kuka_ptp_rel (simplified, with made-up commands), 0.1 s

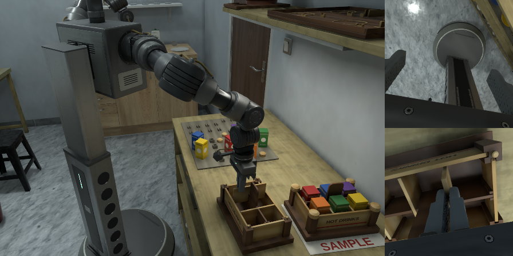R joints 86 121 -120 97 -57 -2 100, 62 -701 132, 0 0 -100, 58 82 0, 5. L joints 135 29 -111 144 -59 25 -155, 338 189 415, 0 0 -100, 0 -100 0, 110. Torso joints 864. Base. Camera -637 -1092 770, 67 58 -46, 65 -76 -2

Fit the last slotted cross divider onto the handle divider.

R: PTP_REL {A1 0.53, A2 -0.42, A3 -1.33, A4 -0.59, A5 0.87, A6 -0.02, A7 -0.13}
R: GRIP(0.0)
